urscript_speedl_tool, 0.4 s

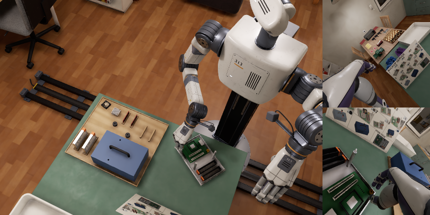R 147 1427 634, 0 100 0, -65 0 -76, 20, tips 15 29 124, 24 64 125, 6 64 125, -10 40 66, -21 39 60. L 336 884 285, 0 100 0, 62 0 79, 96, tips 15 12 123, 21 -106 124, 4 -106 125, -13 -107 122, -28 -104 102. Base. Camera 1487, 2 86 51, 100 -3 0

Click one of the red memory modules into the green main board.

speedl(in_tool([-0.119, 0.017, -0.044, -0.01, 0.00, -0.74]), a=5) # right
rq_move(224) # right
set_thumb([0.001, 0.016, -0.002]) # right
set_index([0.001, -0.013, 0.000]) # right
set_middle([-0.001, -0.008, 0.000]) # right
set_ring([0.000, 0.000, 0.000]) # right
set_little([0.000, 0.000, 0.000]) # right
speedl(in_tool([0.000, 0.000, 0.000, 0.00, 0.00, 0.00]), a=5) # left
rq_move(0) # left
set_thumb([0.000, 0.000, 0.000]) # left
set_index([0.000, 0.000, 0.000]) # left
set_middle([0.000, 0.000, 0.000]) # left
set_ring([0.000, 0.000, 0.000]) # left
set_little([0.000, 0.000, 0.000]) # left
set_base([0.000, 0.000, 0.000])
